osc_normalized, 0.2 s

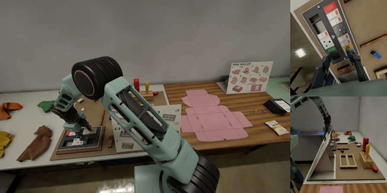R 333 477 111, 0 -1 -100, 98 -17 0, 59. Base. Camera -1 129 780, 69 -5 -72, -8 -100 0

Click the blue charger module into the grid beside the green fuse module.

[0.278, -0.143, 0.027, 0.000, -0.003, -0.453, 0.15, 0.000, 0.000, 0.000]
